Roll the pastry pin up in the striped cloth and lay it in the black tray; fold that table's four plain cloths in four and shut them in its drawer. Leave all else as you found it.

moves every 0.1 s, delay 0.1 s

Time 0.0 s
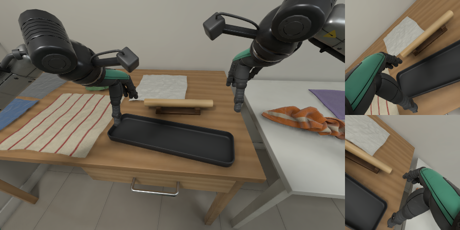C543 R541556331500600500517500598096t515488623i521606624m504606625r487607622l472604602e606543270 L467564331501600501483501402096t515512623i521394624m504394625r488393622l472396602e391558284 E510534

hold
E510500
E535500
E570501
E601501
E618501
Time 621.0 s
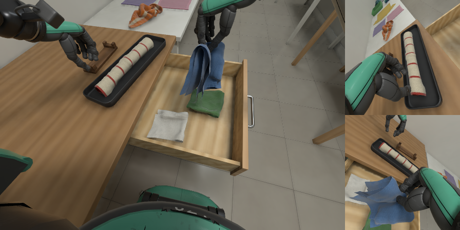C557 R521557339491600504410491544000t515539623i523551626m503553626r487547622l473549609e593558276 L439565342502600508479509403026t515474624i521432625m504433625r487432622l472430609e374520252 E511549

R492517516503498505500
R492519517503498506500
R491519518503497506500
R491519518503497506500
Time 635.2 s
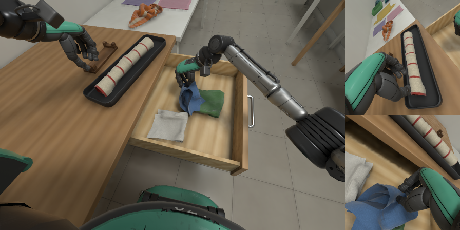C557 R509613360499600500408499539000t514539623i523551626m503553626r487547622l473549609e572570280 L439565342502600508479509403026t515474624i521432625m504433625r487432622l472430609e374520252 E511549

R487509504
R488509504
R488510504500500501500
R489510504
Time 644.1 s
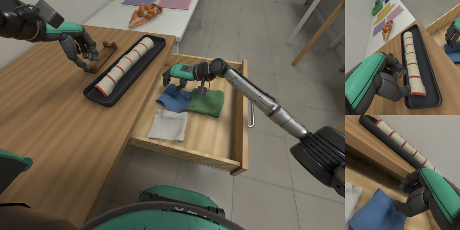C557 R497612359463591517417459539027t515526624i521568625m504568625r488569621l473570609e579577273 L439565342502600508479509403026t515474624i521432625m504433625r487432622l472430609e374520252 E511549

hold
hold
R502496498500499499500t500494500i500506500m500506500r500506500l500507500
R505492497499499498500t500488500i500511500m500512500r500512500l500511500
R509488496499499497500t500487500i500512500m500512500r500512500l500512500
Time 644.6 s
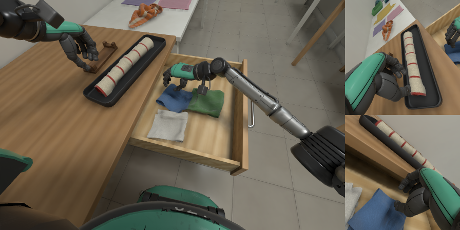C557 R497611359463592517417460538034t515523624i521572625m504571625r488572621l473574609e580576273 L439565342502600508479509403026t515474624i521432625m504433625r487432622l472430609e374520252 E511549

R511485494499499496500l500507500
R515481492498499495500
R517477491497498495500
R519474490497498494500
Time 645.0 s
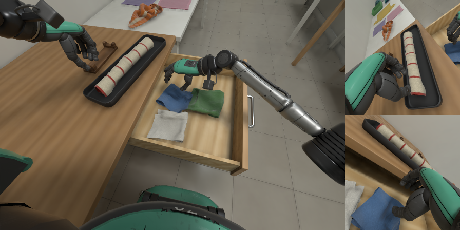C557 R503604356469594514414466538054t515512624i521581625m504581625r488582621l473583609e586572273 L439565342502600508479509403026t515474624i521432625m504433625r487432622l472430609e374520252 E511549

R521472490497498493500e519480501
R522473489497498493500
R522474489497498493500
R524476488498498494500
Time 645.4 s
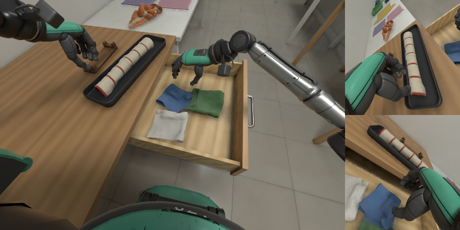C557 R512593351478597509410476537054t515512624i521581625m504581625r488582621l473583609e593564273 L439565342502600508479509403026t515474624i521432625m504433625r487432622l472430609e374520252 E511549

R526477487498498495500
R528480486498498495500
R528481487498498495500
R528481487497498495500
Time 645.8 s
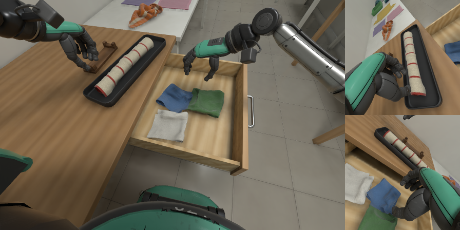C557 R523584346485599507408484535054t515512624i521581625m504581625r488582621l473583609e601560269 L439565342502600508479509403026t515474624i521432625m504433625r487432622l472430609e374520252 E511549

R528481487497498495500
R526482487498498495500
R524484488498498495500
R521486490498498496500e511487494
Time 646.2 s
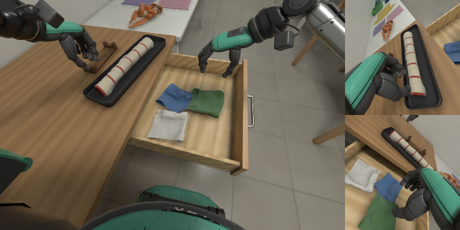C557 R535577340492600503406491532054t515512624i521581625m504581625r488582621l473583609e606555266 L439565342502600508479509403026t515474624i521432625m504433625r487432622l472430609e374520252 E511549

R518488492499499497500
R513491494499499497500
R508494495
R504496498
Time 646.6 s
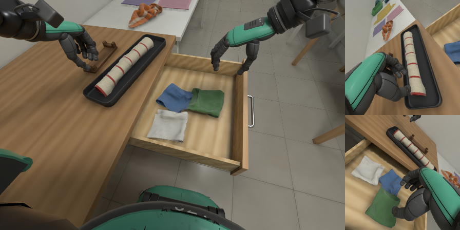C557 R542572337497600502405496531054t515512624i521581625m504581625r488582621l473583609e609551264 L439565342502600508479509403026t515474624i521432625m504433625r487432622l472430609e374520252 E511549

hold
hold
R500500500
hold
B500500503
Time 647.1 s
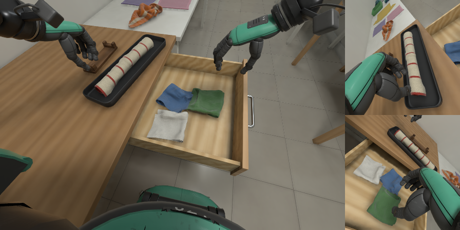C557 R542572336497600501405496531054t515512624i521581625m504581625r488582621l473583609e609551264 L439565342502600508479509403026t515474624i521432625m504433625r487432622l472430609e374520252 E511549

B500500508
B500500514
B500500520
B500500526
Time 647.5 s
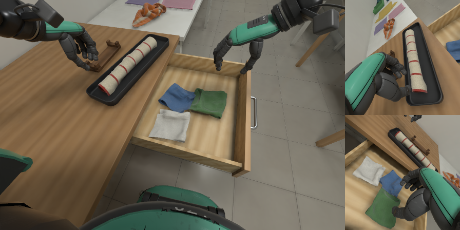C557 R542572336497600501405496531054t515512624i521581625m504581625r488582621l473583609e609551264 L439565342502600508479509403026t515474624i521432625m504433625r487432622l472430609e374520252 E511549

B500500532
B500500538
B500500544
B500500549
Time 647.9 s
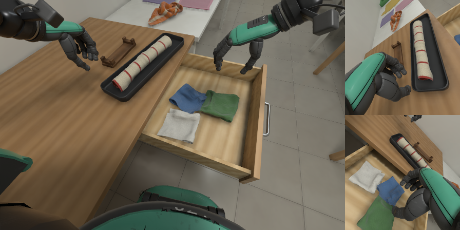C557 R542572336497600501405496531054t515512624i521581625m504581625r488582621l473583609e609551264 L439565342502600508479509403026t515474624i521432625m504433625r487432622l472430609e374520252 E511549

B499500553
B499500558
B500499563
B500499567
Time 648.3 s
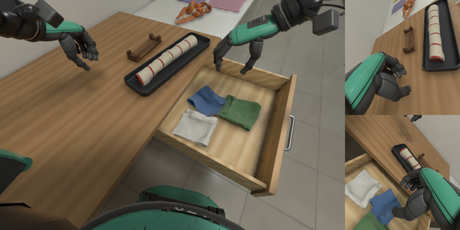C557 R542572336497600501405496531054t515512624i521581625m504581625r488582621l473583609e609551264 L439565342502600508479509403026t515474624i521432625m504433625r487432622l472430609e374520252 E511549

B500500571
B500500574
B500500577
B499500580
